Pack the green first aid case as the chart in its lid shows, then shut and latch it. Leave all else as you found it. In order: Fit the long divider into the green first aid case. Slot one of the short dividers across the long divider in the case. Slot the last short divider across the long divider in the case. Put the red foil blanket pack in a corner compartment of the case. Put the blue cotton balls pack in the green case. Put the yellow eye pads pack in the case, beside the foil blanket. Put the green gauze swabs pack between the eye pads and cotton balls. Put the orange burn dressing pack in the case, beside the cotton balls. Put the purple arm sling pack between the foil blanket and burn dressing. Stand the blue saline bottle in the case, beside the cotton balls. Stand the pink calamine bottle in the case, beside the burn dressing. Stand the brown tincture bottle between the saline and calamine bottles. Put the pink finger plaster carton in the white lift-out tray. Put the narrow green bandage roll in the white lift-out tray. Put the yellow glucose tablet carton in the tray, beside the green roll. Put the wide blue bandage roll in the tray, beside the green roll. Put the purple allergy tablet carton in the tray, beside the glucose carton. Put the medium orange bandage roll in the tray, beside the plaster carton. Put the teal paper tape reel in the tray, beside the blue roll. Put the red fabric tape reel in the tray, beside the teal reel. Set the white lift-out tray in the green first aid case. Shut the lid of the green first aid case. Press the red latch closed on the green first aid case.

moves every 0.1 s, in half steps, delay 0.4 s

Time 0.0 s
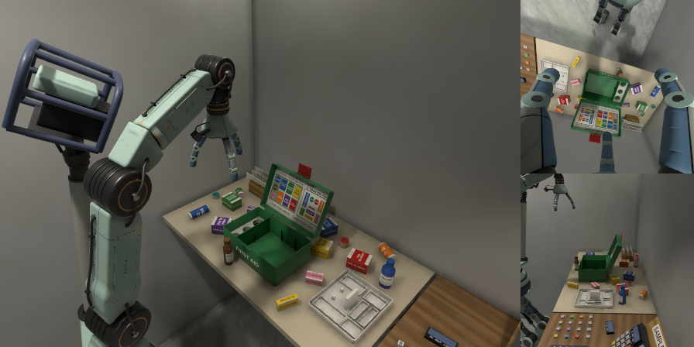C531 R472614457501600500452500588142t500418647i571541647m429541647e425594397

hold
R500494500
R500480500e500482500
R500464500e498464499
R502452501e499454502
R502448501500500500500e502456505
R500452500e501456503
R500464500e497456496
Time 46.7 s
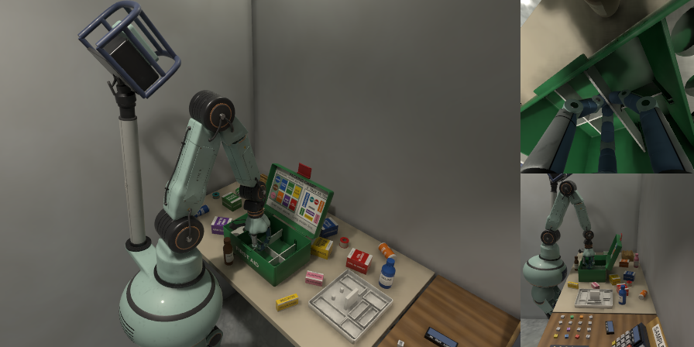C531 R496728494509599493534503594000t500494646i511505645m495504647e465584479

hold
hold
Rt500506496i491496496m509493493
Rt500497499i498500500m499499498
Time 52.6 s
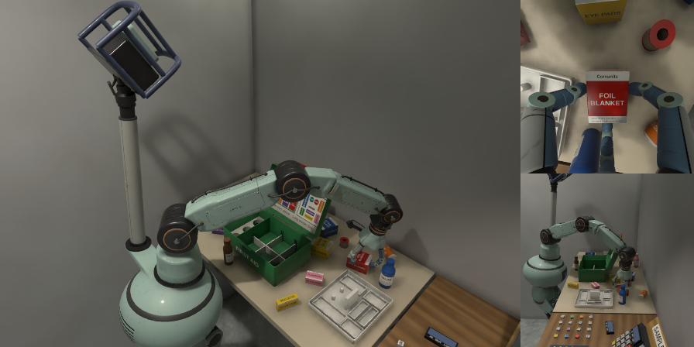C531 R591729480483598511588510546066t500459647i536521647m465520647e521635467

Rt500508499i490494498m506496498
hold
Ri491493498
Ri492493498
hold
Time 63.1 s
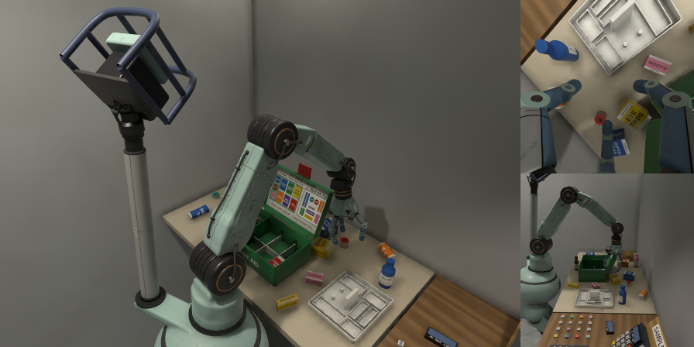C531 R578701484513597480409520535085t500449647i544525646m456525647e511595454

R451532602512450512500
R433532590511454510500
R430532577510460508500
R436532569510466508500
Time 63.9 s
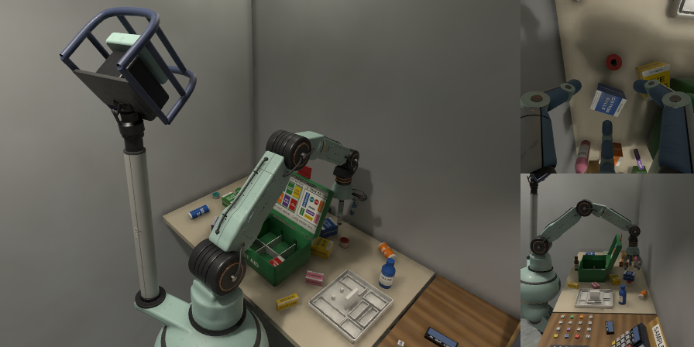C531 R573711525502600497406501467085t500449647i544525646m456525647e517611471

R500500500
R500500500500500500500
hold
hold
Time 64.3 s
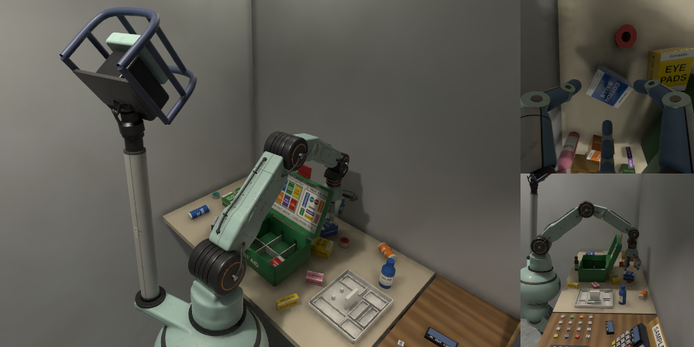C531 R568716530500600500409500458085t500449647i544525646m456525647e516613473

hold
hold
hold
R501500502
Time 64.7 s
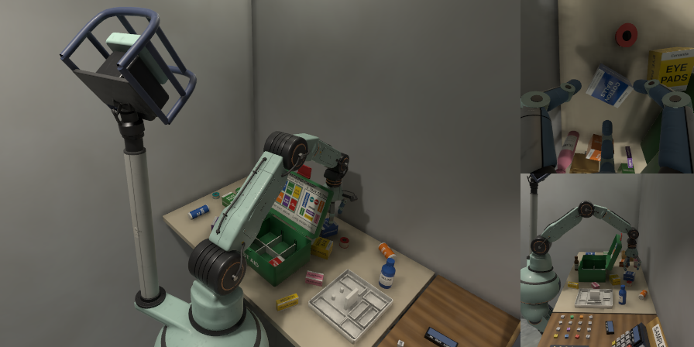C531 R568716530500600500409500458085t500449647i544525646m456525647e516613473

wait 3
R498516501
R496532505
R496542505
R498542501t500501500i499499500m501499500
R500538500t500505500i494496500m506497500
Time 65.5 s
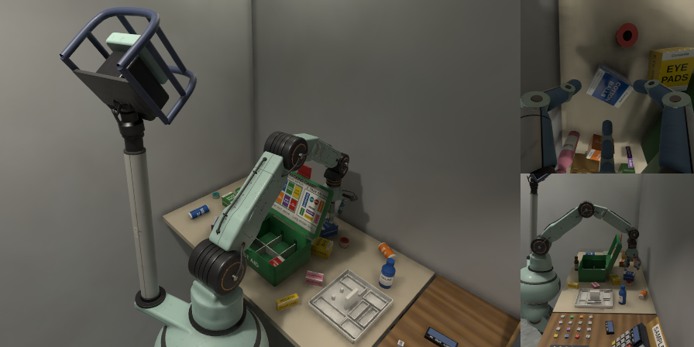C531 R568716530500600500409500458085t500449647i544525646m456525647e516613473

R500532500t500501500i500499500m501500500
R498518501t500504500i495497500m505497500
Rt500499500i501501500m499500500
hold
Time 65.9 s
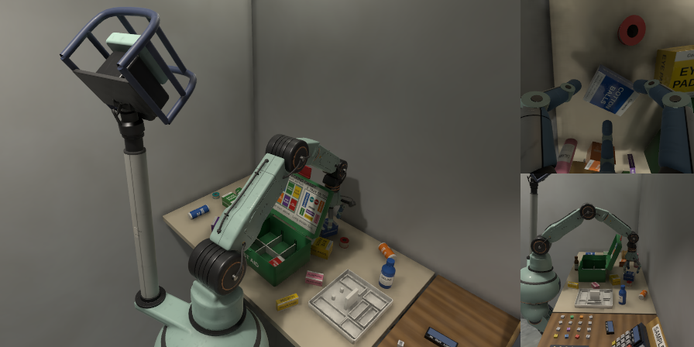C531 R567725531500600500409500458085t500450647i543525646m456525647e518617476

Rt500505500i496498500m504497500
Rt500505500m504498500
Rt500505500m504498500
Rt500505500i496497500m504498500
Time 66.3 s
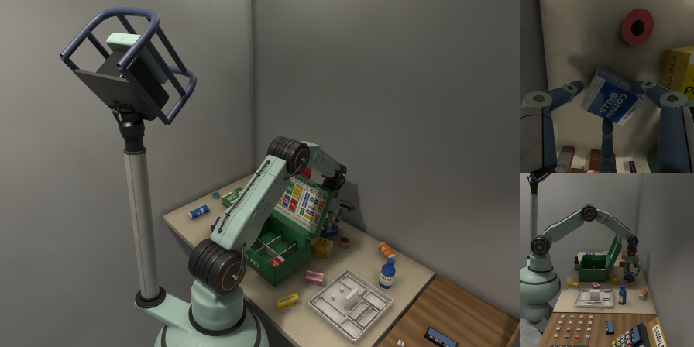C531 R567729531500600500409500458078t500453647i540523647m460523647e519618476

Rt500505500i496497500m504498500
Rt500505500i496497500m504498500
Rt500502499i497499499
Rt500505498i493497498m507496498
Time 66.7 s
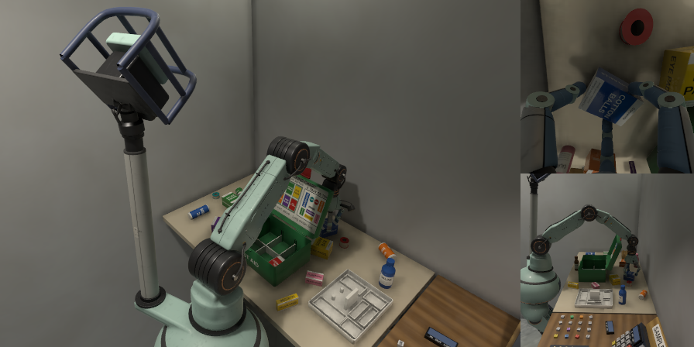C531 R567729531500600500409500458070t500457647i537521647m463521647e518618476

Rt500506499i490496498m510495498
Rt500506499i491496498
hold
hold
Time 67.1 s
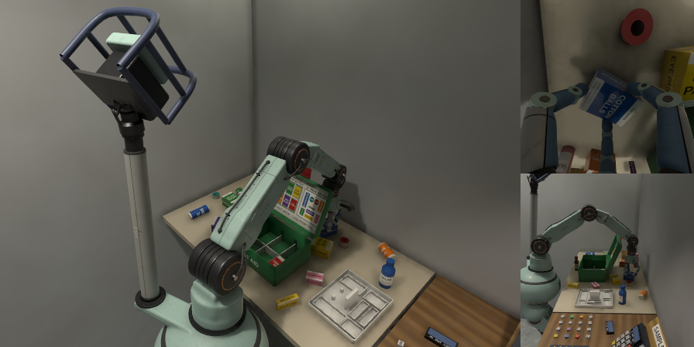C531 R567729531500600500409500458065t500460647i535520647m464520647e518618476

R502478496
R508454493
R522446475
R543446455
R561444438
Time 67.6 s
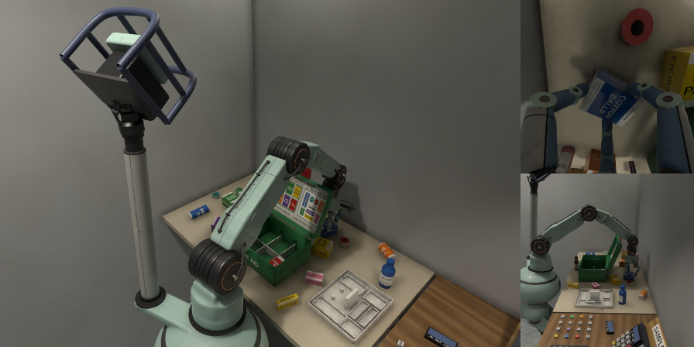C531 R567729531500600500409500458063t500461646i535520646m465520647e518618476

R570444426
R570444418
R561446415500502500500
R538448407500514500500
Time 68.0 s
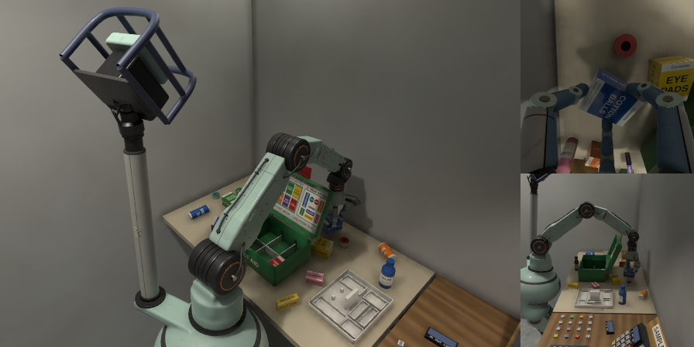C531 R572718526500600500409500458063t500461646i535520646m465520647e519613471

R507454407501530502500
R477462407503552505500
R451470411503570510500
R431476416502574511500
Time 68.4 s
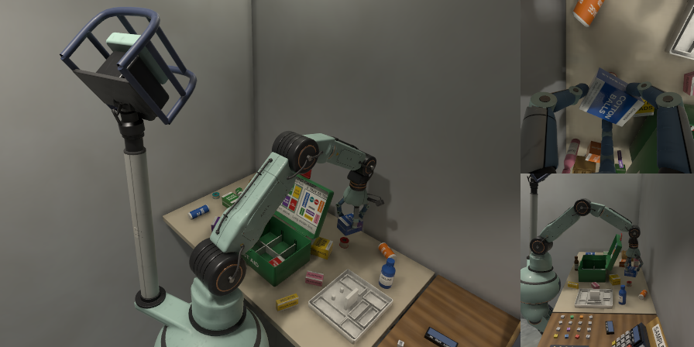C531 R588704505500600501408500460063t500461646i535520646m465520647e522605458

R417480417502576511500
R412482420501574513500
R411482423501574513500
R412486436500574516500
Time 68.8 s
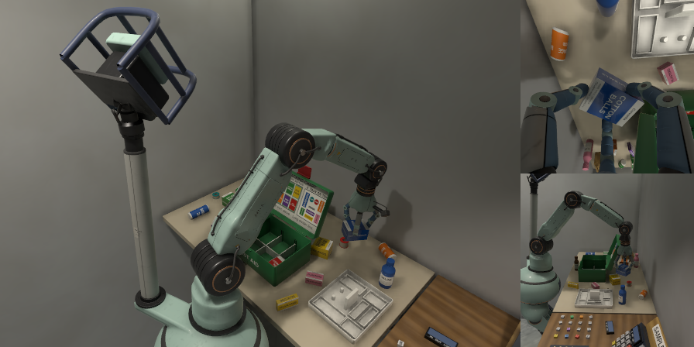C531 R581696485496600505400496502063t500461646i535520646m465520647e512592446

R410490456499576517500i491497498m509497498
R413494487497576518500
R415500514496576521500
R419506544495576522500
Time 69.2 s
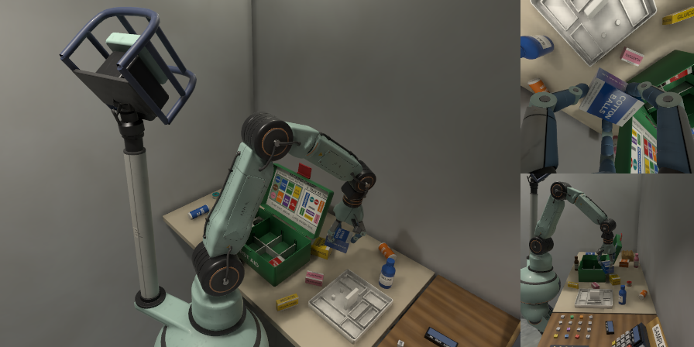C531 R564693469493599510414489549063t500461646i535520646m465520647e500584437

R420510569495576522500
R423512586495572522500
R423514593496572524500
R425514596494572525500
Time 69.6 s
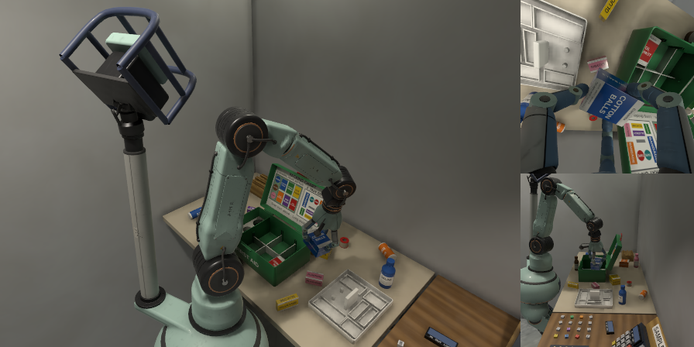C531 R542691466486598516465480591063t500462646i535520646m465520647e485578431

R425514596494570525500
R431514591493564523500
R436512583493558523500
R452510564497546518500
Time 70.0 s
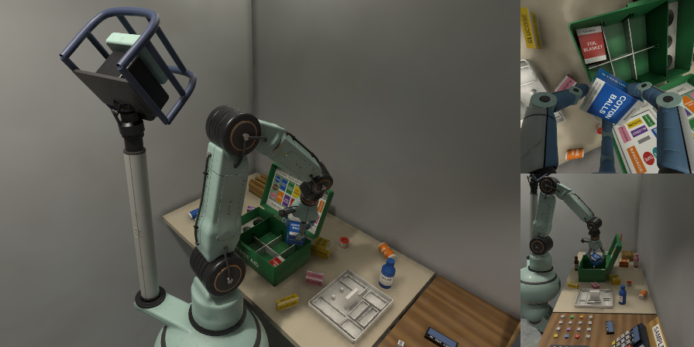C531 R528694482482596520515482597063t500462646i535520646m465520647e483578432

R467506546498532513500
R482502525500516507500
hold
hold
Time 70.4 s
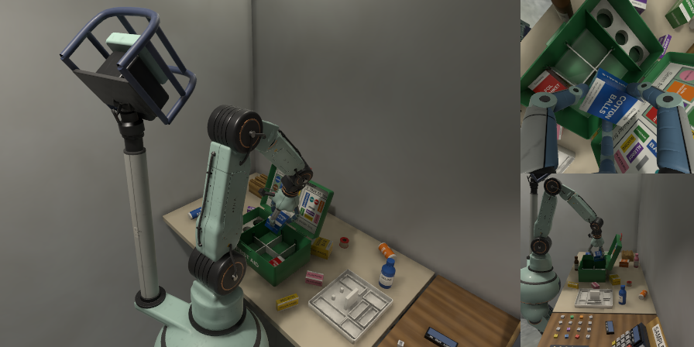C531 R511697504476594525565496576063t500462646i535520646m465520647e484580439

hold
hold
R498524504499500498500
R496546509498500497500
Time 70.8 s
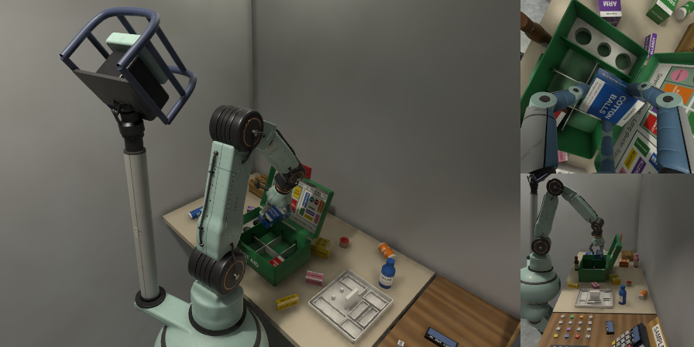C531 R508697508476593527573499568063t500462646i535520646m465520647e484580440

R494558513
R491566512
R491566508t500504499i490497498m510497498
R492566507
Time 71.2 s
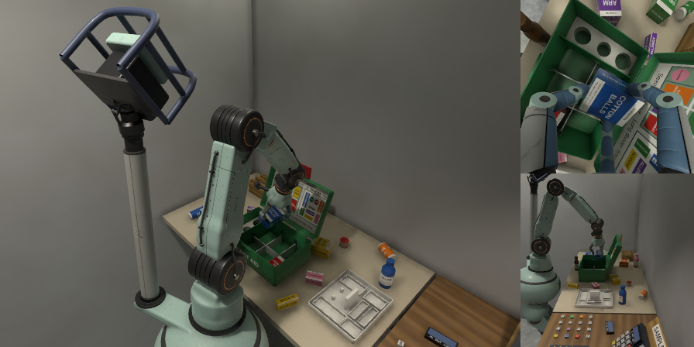C531 R507700508476593527573499568063t500462646i535520646m465520647e485581441

R494558506
R496546505
R498524501
R500508500
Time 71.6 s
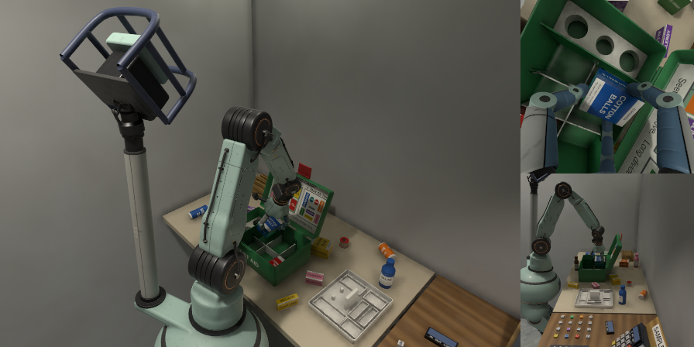C531 R506714511477594526573499568063t500462646i535520646m465520647e491585451

hold
hold
Rt500503500i493498499m508498499
Rt500501500i498499500m503499500
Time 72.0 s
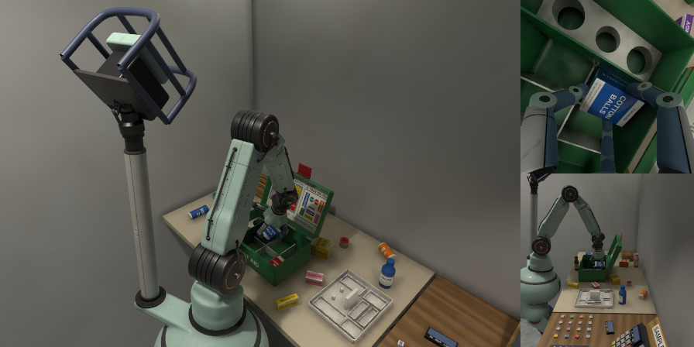C531 R505724512477594526573499568063t500462646i534520646m465520647e495590458

Rt500499500i501501500m499501500
Rt500497500i503502500m497501500
Rt500496500i503502500m497502500
hold
Rt500497500i501500500m499501500
hold
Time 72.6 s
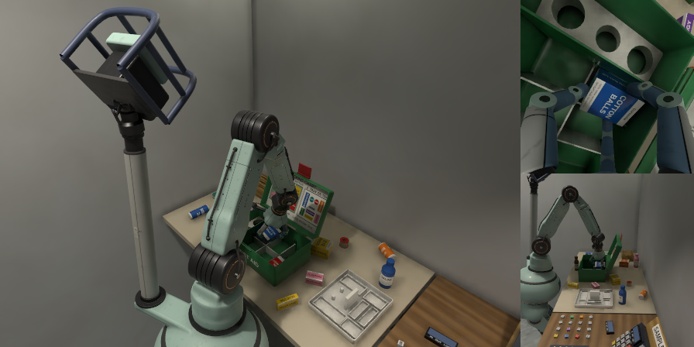C531 R505724512477594526573499568066t500461647i536521647m464521647e495590458

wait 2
R502478496
R508454490t500494500i505503500m495503500
R527446472501498502500t500493500m494503500
R549448454502494503500i505503500
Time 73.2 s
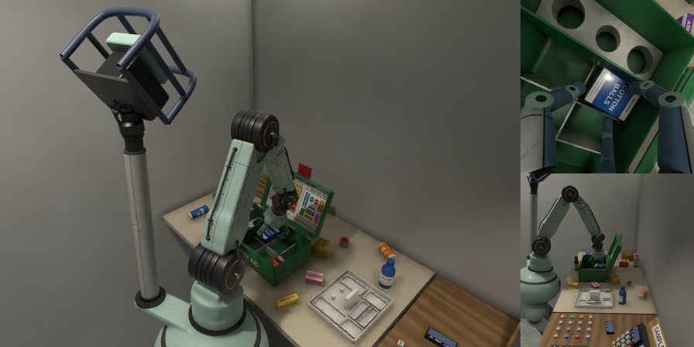C531 R505724512477594526573499568072t500456646i538522647m462522647e495590458

R568450438503492505500
R580454427503490505500
R582458423503490505500
R581460425503490505500
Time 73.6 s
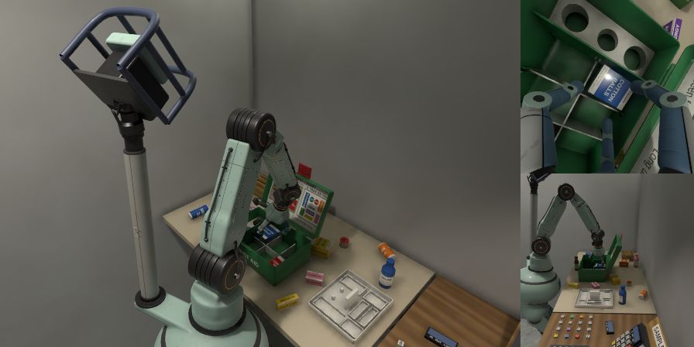C531 R508716509476593527573499569080t500452647i541524647m459524647e492586452

R581458425503490505500
R581460425501490506500
R589460430503490505500
R594464443504488507500
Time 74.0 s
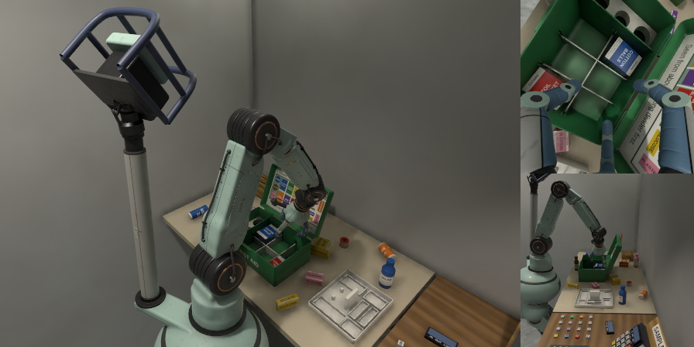C531 R526704492470591528567499574085t500449646i544525647m456525647e496583441

R603470466506484510500
R611476491510480513500
R613476521513478513500
R606476548514478512500
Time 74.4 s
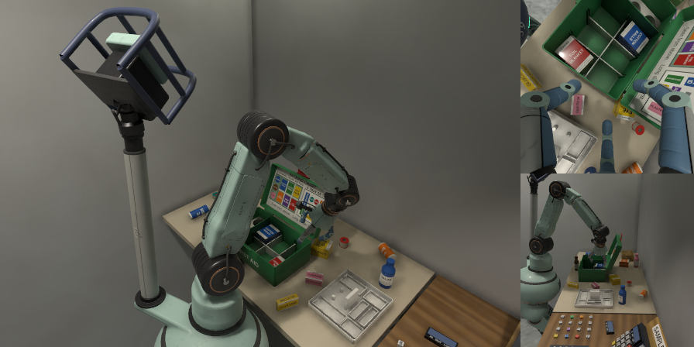C531 R544695476464589528562500579085t500449646i544525647m456525647e504585437

R593476570517478513500
R573486582518478515500
R538526580522476517500
R501568564525476518500
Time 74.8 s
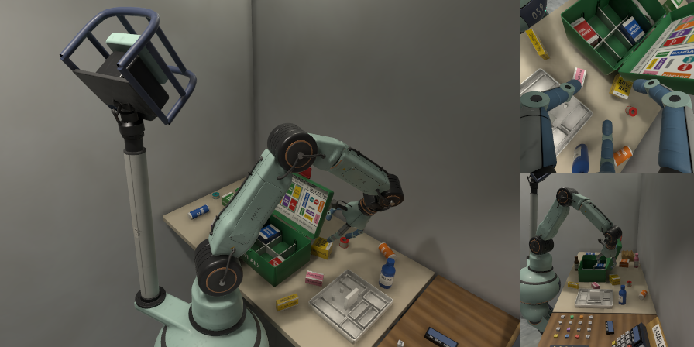C531 R565689474453583529551499586085t500449646i544525647m456525647e520594439

R469592542524478516500
R450602521523482514500
R446596511519486512500
R451588508515490510500
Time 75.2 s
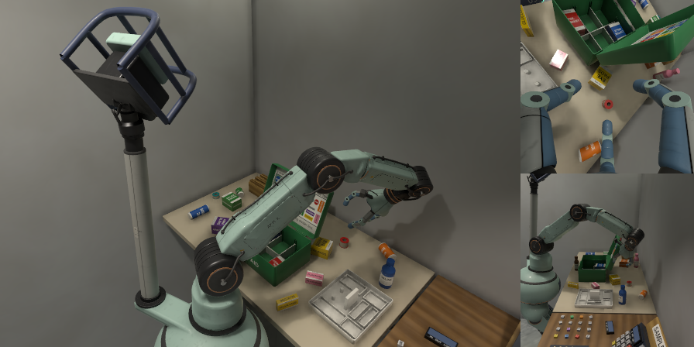C531 R580688490439573529535492593085t500449646i544525647m456525647e539616446

R461562509510494505500
R468540510507496503500
R484518508
hold
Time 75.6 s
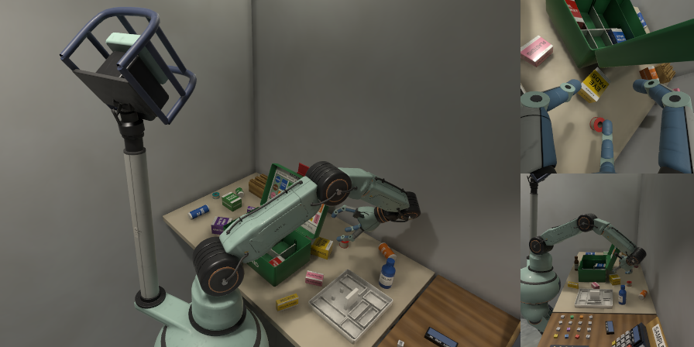C531 R571708496427561530523480595085t500449646i544525647m456525647e545628451

hold
hold
hold
R488510503
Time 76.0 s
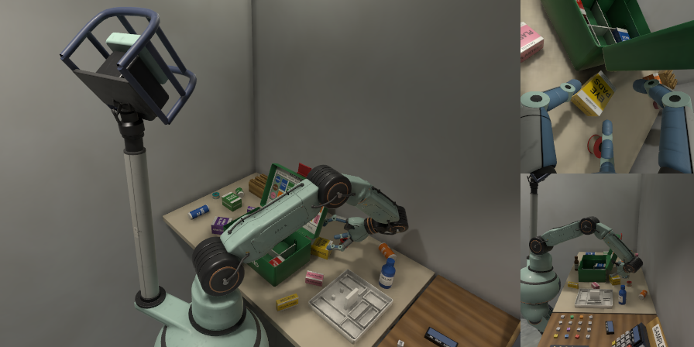C531 R564718498424557531520476595085t500449646i544525647m456525647e546631454

R475522508
R471524513
R471524513t500501500i499500500
R473522514t500504500i495497500m505497500
R478518511t500505500i496498500m504498500
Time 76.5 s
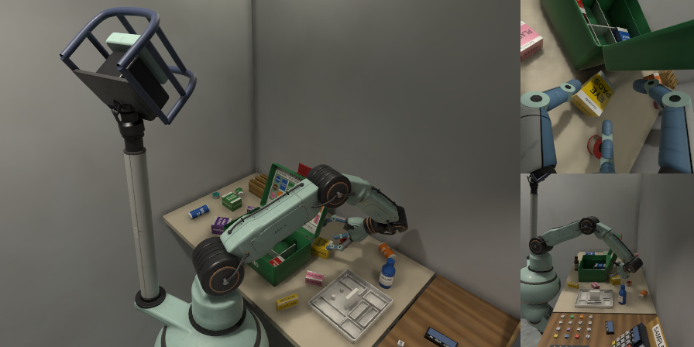C531 R562720499424557531520476595085t500449646i544525647m456525647e545631455

R487512505t500512500i490494500m510494500
R498506501t500502500i498499500m502499500
R502504499t500505499i493496499m507496499
R503502498t500499500i496497500m500499500
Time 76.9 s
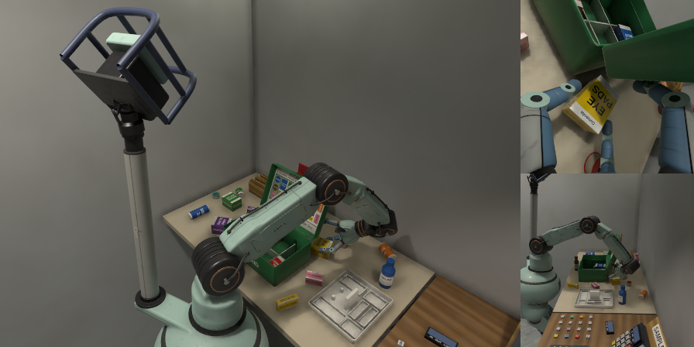C531 R556725501424557531520476595081t500451647i541524647m458524647e543631457

R502502499t500504499i496498499m504497499
Rt500507499i494496498m507495498
Rt500510498i491495497m512493497
Ri492496498
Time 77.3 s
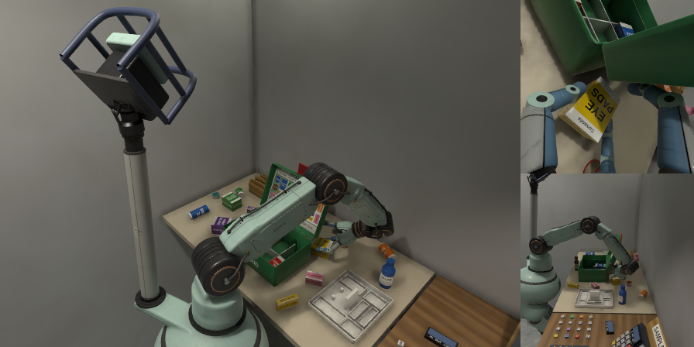C531 R555726502424557531520476595067t500458646i535520646m464521647e544632457

Rt500510498i493496499m511491497
Rt500510499m509489498
hold
Rm509488497
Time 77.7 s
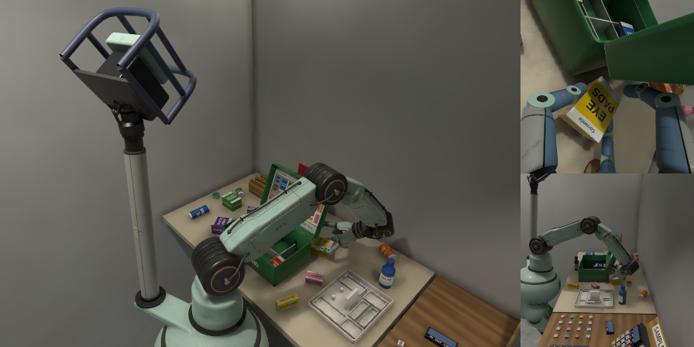C531 R555726502424557531520476595060t500460646i529516645m466522646e544632457

R503498498t500508498i501501500m507489497
R517488490t500507499i503502501m506489498
R532478483499502498500t500506499i504502502m504490499
R538478482492512495500t500505499m504491499
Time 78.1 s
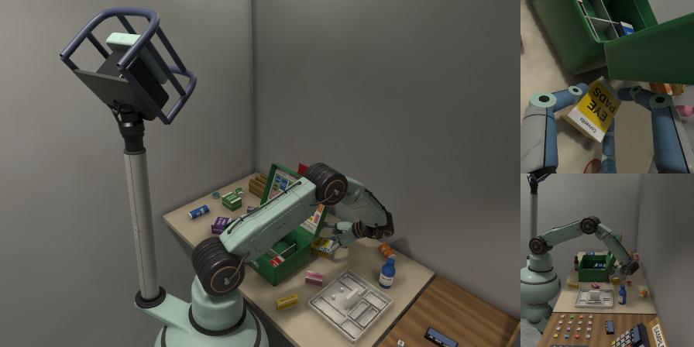C531 R555726502424557531520476595053t500461646i522513644m468523646e544632457

R535482484486526488500i503501501
R535486484481540484500
R536488483479550480500
R538490482481556481500t500507498i499500499m508491497
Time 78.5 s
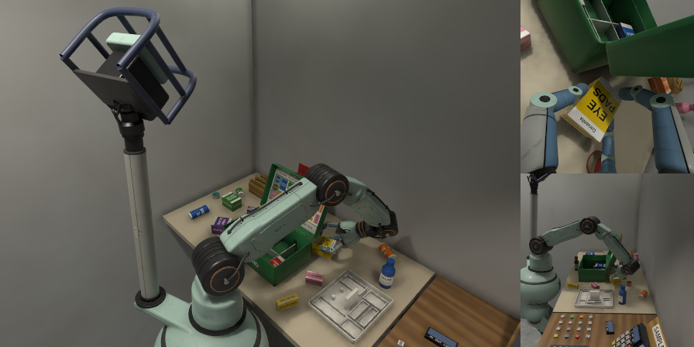C531 R560723499425558532522477595056t500461647i525514645m466521647e545630454

R538490482484560481500t500508498i497499499m509490497
R536492483489560486500t500509498i496498499m510490497
R537492485496562489500t500510498
R539492484501562490500i497498499m510489497
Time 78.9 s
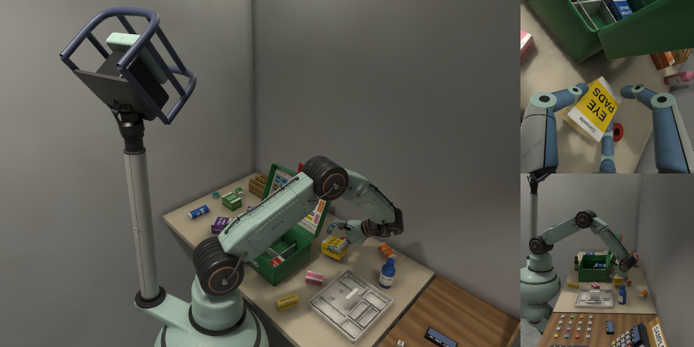C531 R569721496446572544549485586058t500460647i527515645m466521647e539617448

R539492484507562491500t500509498i499500499m509489497
R537494485512560493500t500508498i501501500m508490497
R539494484517562494500t500507499i502501501m507490498
R537496485523560496500i503501501m507491498
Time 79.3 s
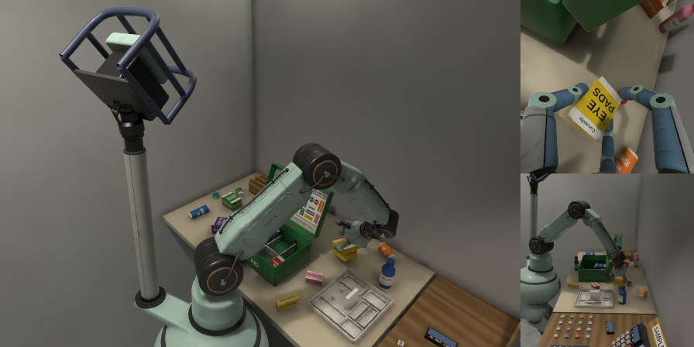C531 R578719493478579557582483555055t500461646i524514644m466521647e532606443

R534500487527554498500m506491498
R527504491527546498500
R521508492523536500500i501501500
R516520492514522501500
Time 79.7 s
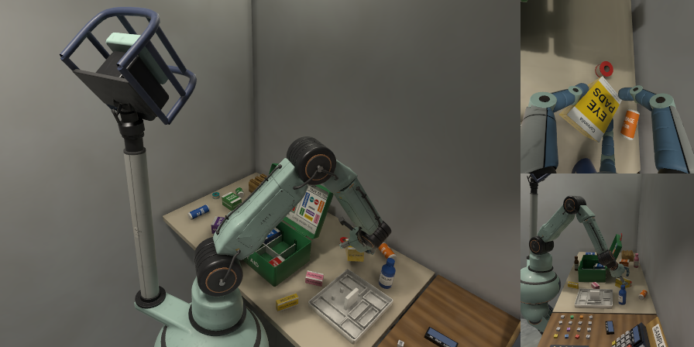C531 R588718489511572568597476510055t500461647i524514644m466521647e530602439

R515530493i499500500m507490498
R510534497502502499500t500508498m508490498
R504532500i498499499m509489497
R501522502m509490497
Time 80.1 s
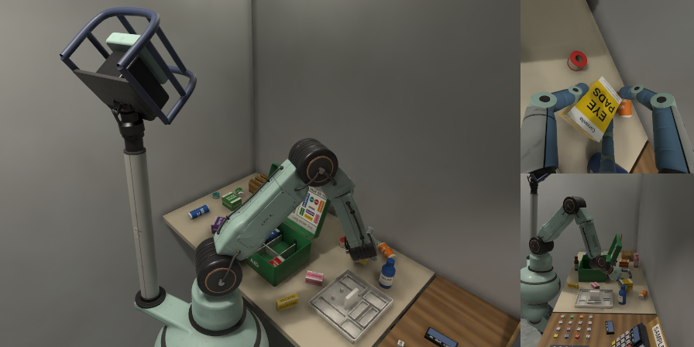C531 R593719487533560573594477475057t500461647i526515645m466521647e533605439

Ri499500500m508490498
hold
hold
Rt500506499m507492498
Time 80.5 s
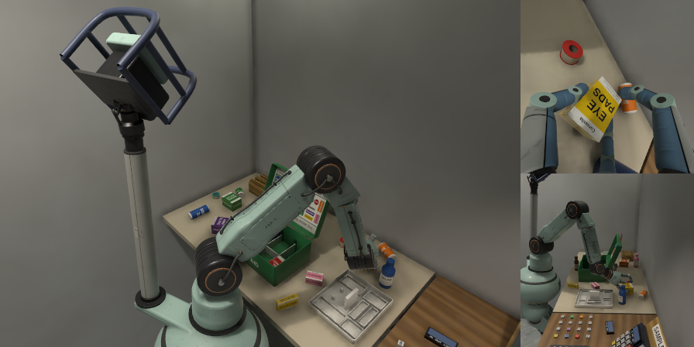C531 R595725486535559573594477473056t500461647i525514645m466521647e537609439

Rt500502500m502497500
Rt500499500i501500500m499500500
Rt500497500i503502500m497501500
Rt500495500i505503500m495502500
Rt500491499i514508501m491504499
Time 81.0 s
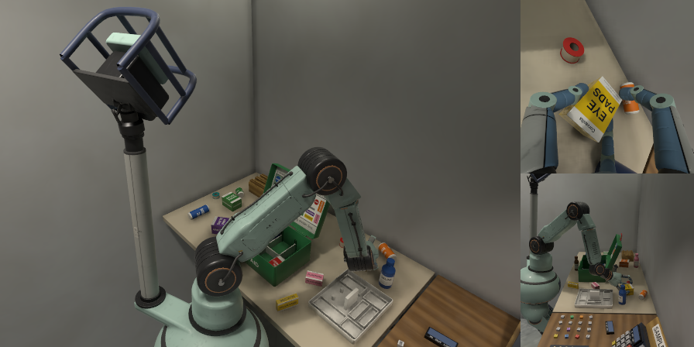C531 R595726486535559573594477473056t500461647i524514644m466521647e537610440

Rt500493500i514507502m493503500
Rt500497500i511506502m497501500
Rt500501500i506503501
Rm501499500
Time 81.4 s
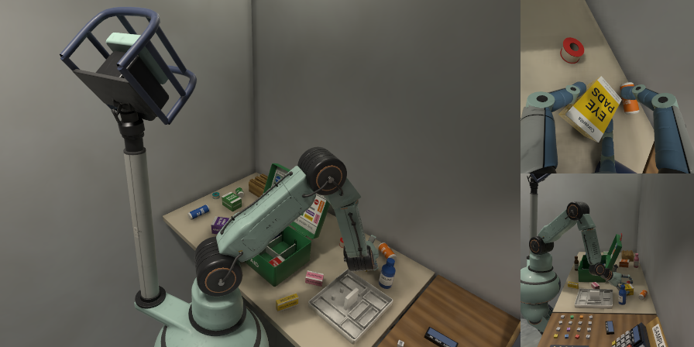C531 R595726486535559573594477473068t500454647i529517645m461524647e537610440

Rm501499500
hold
hold
R495476491
R491456485497498499500t500497500i503502500m498501500
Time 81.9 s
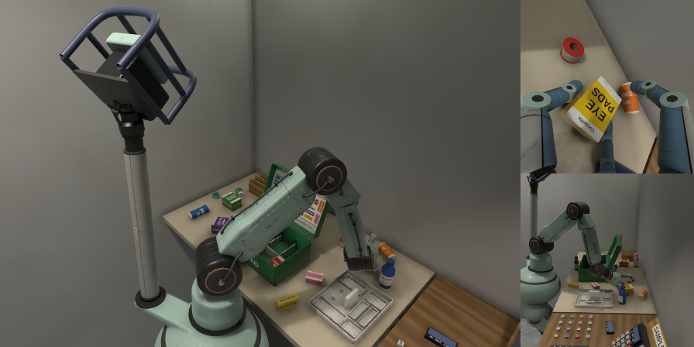C531 R595726486535559573594477473080t500452646i541523647m458524647e537610440

R491456489480488494500
R493470497460474487500i503502500
R495478503447462485500
R498486504441456487500
R499488503442452488500
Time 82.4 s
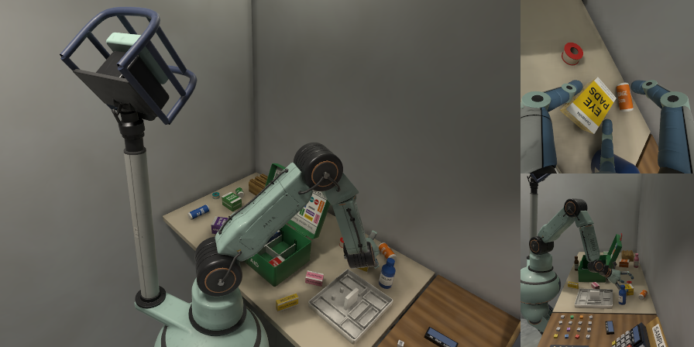C531 R594720484534560572594476475082t500451646i542524647m458525647e534606438

R501490502445450491500
R500490504449448496500
R500492504447446501500
R500496500446442504500
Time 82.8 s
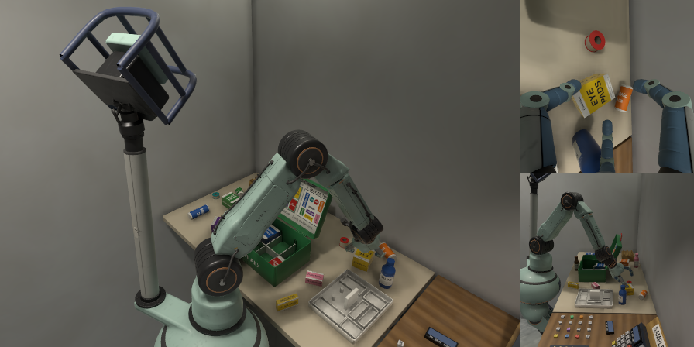C531 R593716484522585549590464522085t500449646i544525647m457525647e523597441

R502496499451444508500
R502502499461454509500
R500510500476472507500
R500510500489484504500
